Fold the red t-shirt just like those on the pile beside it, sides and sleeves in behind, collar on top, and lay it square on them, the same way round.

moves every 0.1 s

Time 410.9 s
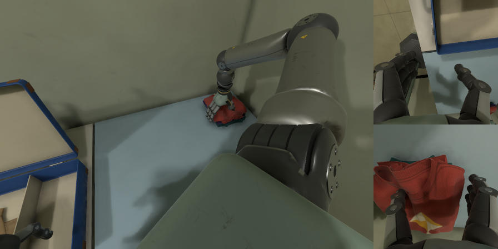C549 R545654405508600503407509464126t500425645i523573646m500573647r477573647e575538353 L412622251507600507482494598079t500550645i523453646m500453646r477453647e375523185 E451549

R503500500t500507503i500495502m500496502r500497501
R504498500500500501500t500502500i500497500m500497500r500498500
R504498500t500504499i500496499m500497499r500496499
R504498500499500502500i500497499m500498499r500497499
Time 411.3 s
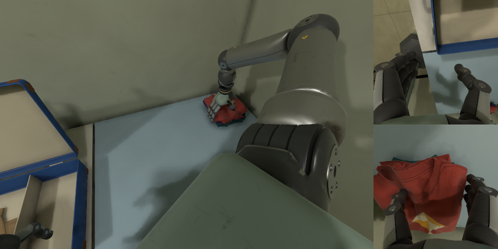C549 R547653406508600503407508465121t500429646i523568647m500569647r477569647e575539353 L412622251507600507482494598079t500550645i523453646m500453646r477453647e375523186 E451549

R503498500499499503500t500502499i500496499m500497499r500497499
R503497499499500503500t500503500i500495500m500496500r500495500
R504496499499500503500t500504500i500495500m500496500r500495500
R504497500499500503500t500504500i500495500m500495500r500495500
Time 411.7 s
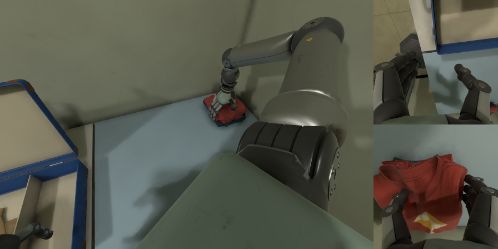C549 R548652407503600501407503464114t500433645i523563646m500565647r477564647e578540351 L412622251507600507482494598079t500550645i523453646m500453646r477453647e375523186 E451549

R504498500499500503500t500505500i500494500r500495500
R503498499t500503500i500495500m500496500r500495500
R503498499t500505500i500495500m500496500r500495500
R503499499t500505500i500496500m500496500r500495500
